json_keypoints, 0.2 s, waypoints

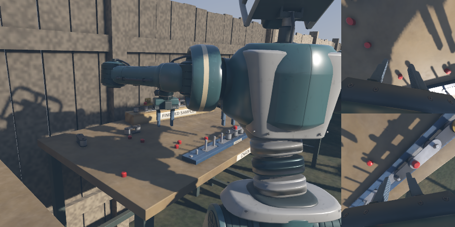R 475 -11 94, -1 -1 -100, 23 -97 1, 40. L 467 288 87, 0 0 -100, 23 -97 0, 50. Base. Camera -619 335 417, 97 -6 -25, -6 -100 3
{"right": {"points": [476.1, -9.3, 214.3, 468.2, 18.4, 94.0, 481.9, -40.0, 94.6]}, "left": {"points": [467.2, 288.2, 207.4, 475.4, 253.7, 87.5, 459.0, 322.1, 87.3]}, "base": [0.0, 0.0, 0.000]}

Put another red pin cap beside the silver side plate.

{"right": {"points": [484.6, 42.1, 198.7, 477.5, 70.2, 78.4, 492.0, 12.0, 79.0]}, "left": {"points": [461.6, 346.8, 205.3, 471.4, 312.6, 85.4, 452.1, 380.2, 85.1]}, "base": [0.0, 0.1, 0.000]}
